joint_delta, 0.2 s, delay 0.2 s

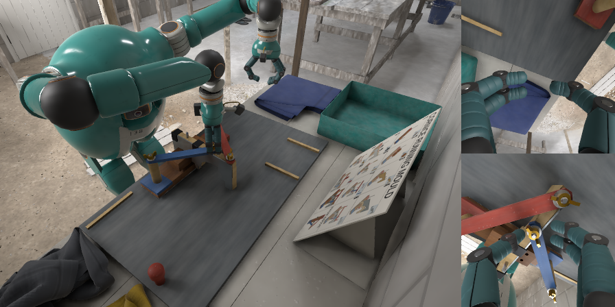R joints 134 45 -87 100 -70 84 -47, 457 -4 157, -1 0 -100, 62 -79 0, 36, tips 0 -27 146, 12 26 147, -12 25 146. L joints 113 96 -65 117 -69 98 -109, 428 305 204, 0 -1 -100, -94 -35 1, 28, tips 0 24 129, 12 -22 131, -12 -22 131. Torso joints 376. Base. Camera 871 -473 686, -45 59 -67, 81 59 -2

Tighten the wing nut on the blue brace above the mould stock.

R503502502516501497515499t500501500i500500500m500500500 L500501500500500500500501t500500500i500500500m500500500 B500500500
